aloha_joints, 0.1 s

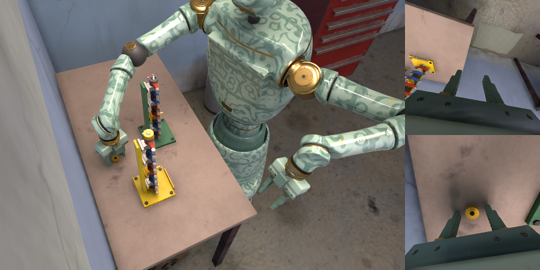R joints 87 13 -91 53 107 -91 -27, 630 -121 15, 0 2 -100, -100 -8 0, 56. L joints 62 107 -53 136 103 -65 42, 405 401 206, 42 -9 -90, 21 98 0, 48. Torso joints 226. Base. Camera 869 511 1018, -46 -40 -80, -74 67 8
[1.075, 1.870, -0.925, 2.374, 1.799, -1.139, 0.732, 0.44, 1.510, 0.232, -1.581, 0.919, 1.869, -1.583, -0.477, 0.51, 0.226, 0.000, 0.000, 0.000]

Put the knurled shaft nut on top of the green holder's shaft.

[1.074, 1.870, -0.925, 2.374, 1.799, -1.139, 0.732, 0.44, 1.509, 0.228, -1.580, 0.912, 1.869, -1.583, -0.481, 0.14, 0.226, 0.000, 0.000, 0.000]
